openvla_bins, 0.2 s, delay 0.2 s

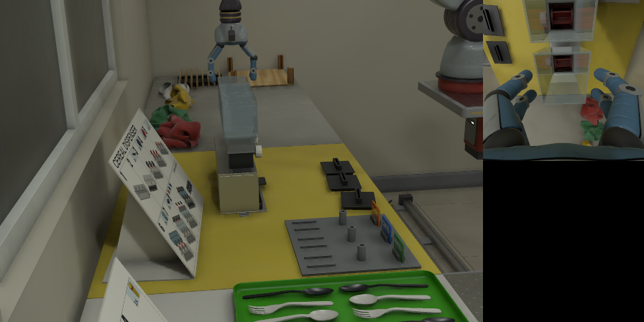R -25 -243 1774, 3 95 32, -100 5 -5, 95, tips 18 -56 147, 18 56 147, -18 55 147, -18 -56 147. Base. Camera 649, -4 -94 -33

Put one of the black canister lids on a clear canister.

128 128 128 128 128 128 194 128 128 128 128 128 128 128 128 128 128 128 128 128 128 128
